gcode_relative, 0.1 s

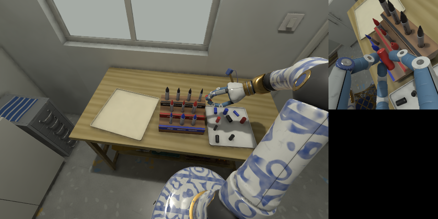R 503 11 231, 8 79 -61, 37 -59 -72, 15, tips 0 -15 146, 18 9 147, -11 4 147. Base. Camera 14 161 751, 61 8 -79, 13 -99 0

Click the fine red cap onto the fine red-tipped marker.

G91 G1 X1.6 Y13.3 Z-0.1 A3.9 B-0.8 C0.9 S0.8
